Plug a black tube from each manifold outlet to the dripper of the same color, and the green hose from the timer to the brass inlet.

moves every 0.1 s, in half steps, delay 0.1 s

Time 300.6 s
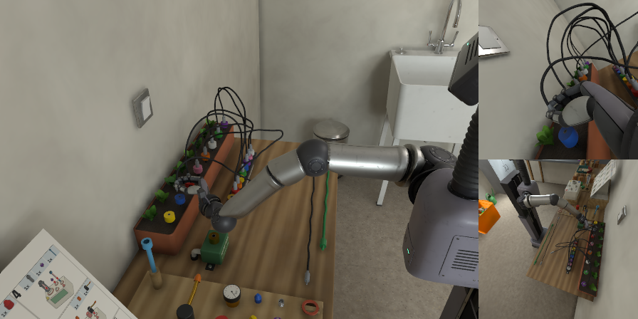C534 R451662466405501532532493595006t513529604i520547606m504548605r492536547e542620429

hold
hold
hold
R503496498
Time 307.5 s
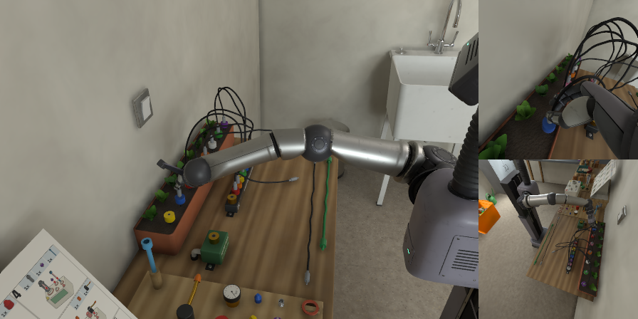C534 R451660463442580518528499596007t513529604i520549605m505548605r492534555e544613435

R501498497t500504500i500496500m500495500
Ri500495500m500495500
Rt500504500i500495500m500500499
Rt500505500i500495499m500501499
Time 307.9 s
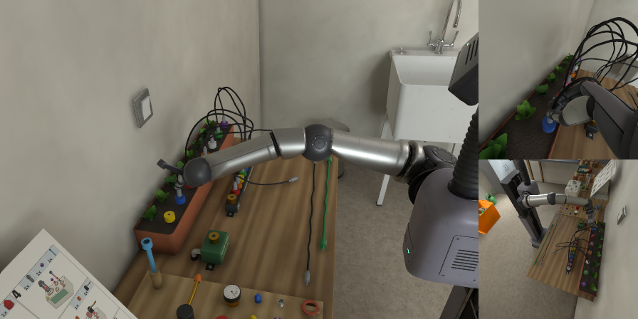C534 R451660462442580517528499596002t513530605i520544606m506546606r492534555e544613435

Rt500506500i500494499
Ri499495499
Rt500507497m500496499
Rt500511496i497493497m499494498r500500498
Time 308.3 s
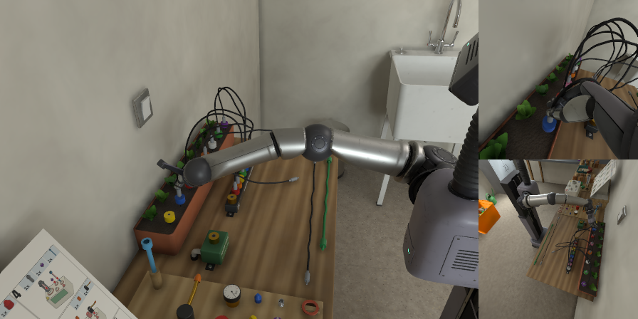C534 R451660462442580517528500596001t513531606i521543606m505546605r492534555e544613435

Rt500513495i497493497m499494498
Rt501512496m500496499r500500497
Rt501513496m500496499
R500504500t501515495i498494498m500496498r500500498
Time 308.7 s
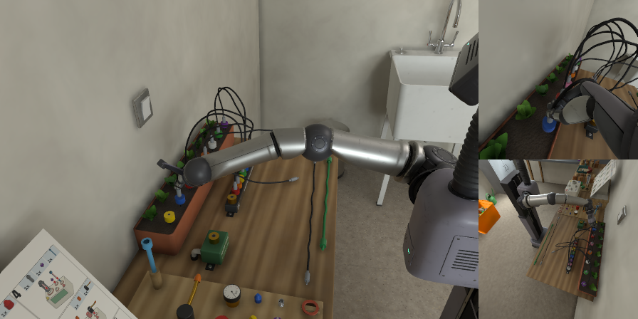C534 R451660462442580517528500596000t513530605i520541605m505544605r492534552e544613435

R499512498t501516495m500495498r500500498
R499518498t501517494i498493497r500500498
R497526499t501518494m499494497r500500498
R497526499t501519494i497492497m499493497r500501498
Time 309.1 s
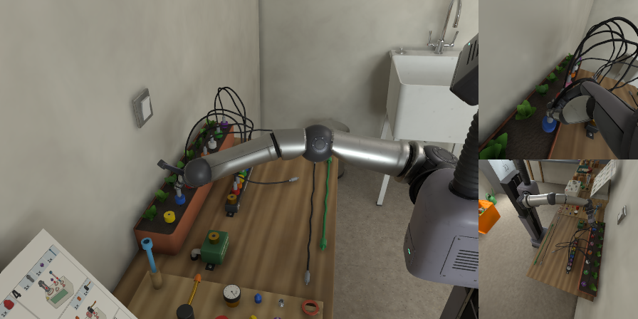C534 R451661463442579518529499596000t514532605i521542605m506544605r492534550e544614435

R496526498t500517494m499493497
Rt499511496i497495498m499496498
Ri497494498m499495498
Rr500500501
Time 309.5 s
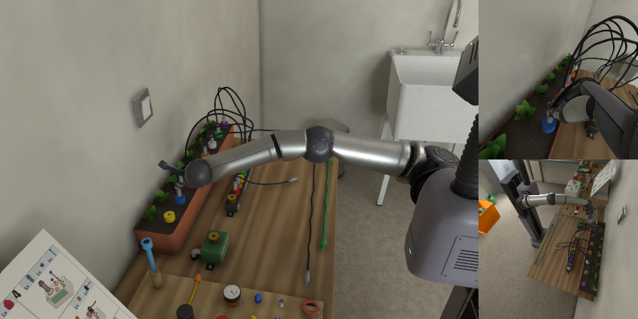C534 R451661463441579518529499596000t514531605i520541605m505544605r492535549e544614435

hold
R495524496
R494528494
R493532492
R491536493
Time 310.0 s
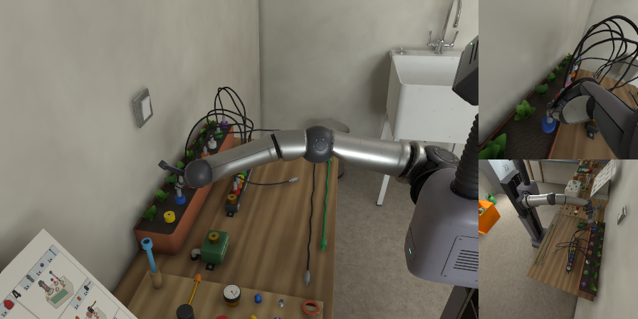C534 R451661463441579518529499596000t514531605i520541605m505544605r492535550e543615435

R491540493
hold
R492530498
R492522498
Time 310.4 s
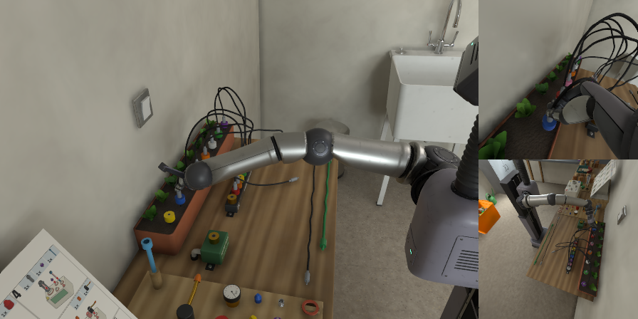C534 R451662462441579518529499596000t514531605i520541605m505545605r492535550e543616434

R495514499
hold
R495514499
Rr500500501
